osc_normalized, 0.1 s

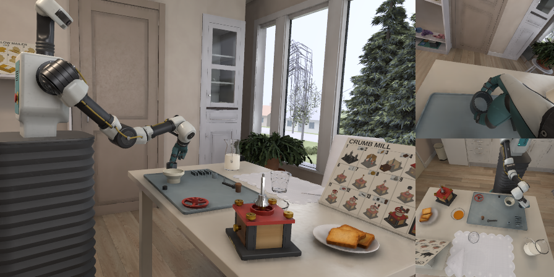R 578 -26 821, -25 17 -95, 56 83 0, 48, tips 16 13 124, 24 77 125, 6 77 125, -10 42 56, -22 42 51. Base. Camera -199 -1315 1143, 61 78 -12, 79 -61 3

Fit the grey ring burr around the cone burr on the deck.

[-0.005, -0.050, 0.081, -0.013, 0.015, -0.042, 0.30, 0.000, 0.000, 0.000, 0.000, 0.000, 0.000, 0.000, 0.000, 0.000, 0.000, 0.000, 0.000, 0.000, 0.000, 0.000, 0.000, 0.000, 0.000]
